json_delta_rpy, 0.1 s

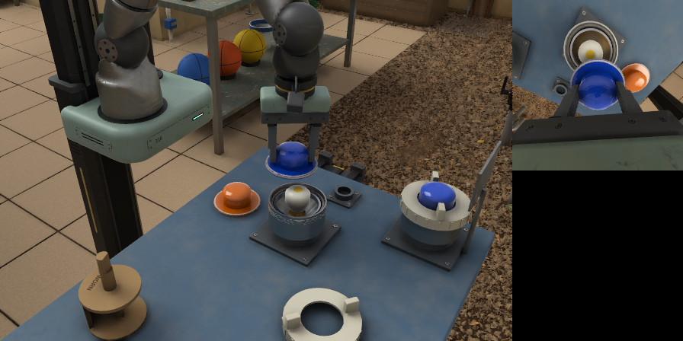R 524 -59 145, -1 0 -100, -81 -59 0, 57. Camera 893 -687 606, -48 67 -56, 82 58 -1

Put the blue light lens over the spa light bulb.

{"arm": {"position": {"x": 9.7, "y": -10.1, "z": -0.7}, "rotation": {"roll": 0.0, "pitch": -0.2, "yaw": 4.9}, "grip": 0.49}}
